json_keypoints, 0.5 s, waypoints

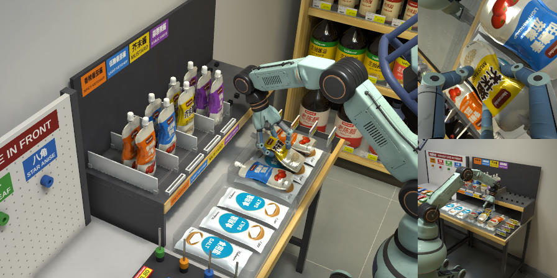R 438 -149 94, -52 1 -86, 86 0 -52, 54, tips 0 -33 146, 31 16 147, -32 17 146. Base. Camera 9 1290 1214, 34 -72 -60, -89 -46 4
{"arm": {"points": [499.8, -150.0, 196.4, 406.3, -149.4, 112.6, 469.4, -149.3, 74.6], "thumb": [0.0, -33.3, 146.0], "index": [30.7, 16.2, 146.5], "middle": [-32.1, 17.4, 146.4]}, "base": [0.0, 0.0, 0.000]}

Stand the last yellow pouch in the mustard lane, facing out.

{"arm": {"points": [498.8, -150.1, 199.0, 407.6, -149.4, 113.9, 465.8, -149.4, 78.7], "thumb": [0.0, -26.7, 145.8], "index": [29.8, 16.8, 146.2], "middle": [-31.2, 17.6, 146.0]}, "base": [0.0, -0.1, 0.000]}
